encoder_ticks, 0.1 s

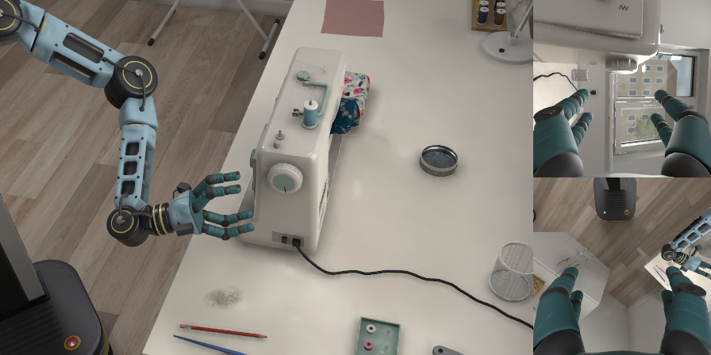R joints 138 -4 -103 61 139 -100 -26, 406 71 525, 0 0 -100, 0 100 0, 112, tips 19 -66 131, 19 66 131, -19 66 131, -19 -66 131. L joints 36 50 -68 83 -38 -101 -62, 529 498 223, 43 88 19, -15 -14 98, 85, tips 18 50 131, 19 -51 131, -19 -50 131, -19 50 131. Torso joints 738. Camera 1254 137 1073, -62 36 -70, 52 86 -2
3616,1999,871,2744,3635,910,1752,112,19,-66,131,19,66,131,-19,66,131,-19,-66,131,2458,2618,1271,2992,1612,896,1340,85,18,50,131,19,-51,131,-19,-50,131,-19,50,131,738

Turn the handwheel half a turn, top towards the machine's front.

3616,1998,870,2741,3634,910,1751,112,19,-66,131,19,66,131,-19,66,131,-19,-66,131,2443,2635,1267,3071,1623,881,1302,85,18,50,132,19,-51,131,-19,-50,131,-19,50,131,738
